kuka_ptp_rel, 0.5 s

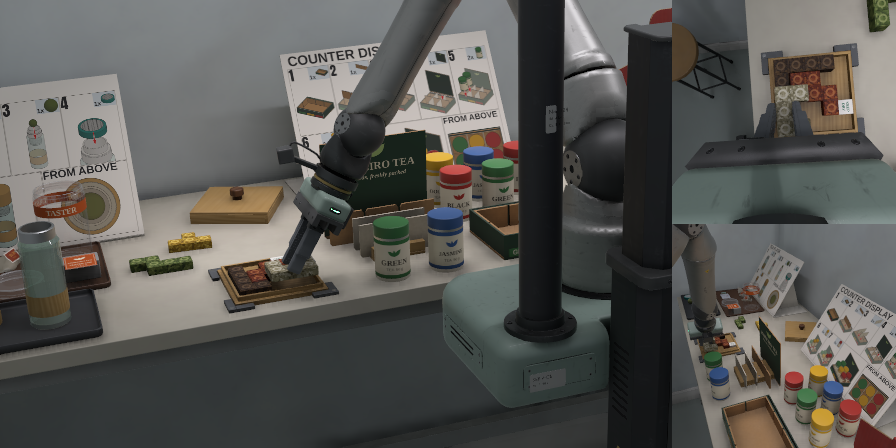R joints -3 35 44 130 18 3 109, 330 366 52, 0 52 -85, 100 0 0, 23. Torso joints 486. Camera -1214 718 692, 90 -25 -35, -28 -96 -6

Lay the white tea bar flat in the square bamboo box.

PTP_REL {A1 -1.14, A2 0.82, A3 -1.22, A4 -0.24, A5 -0.37, A6 -0.45, A7 -0.42}
GRIP(13.4)
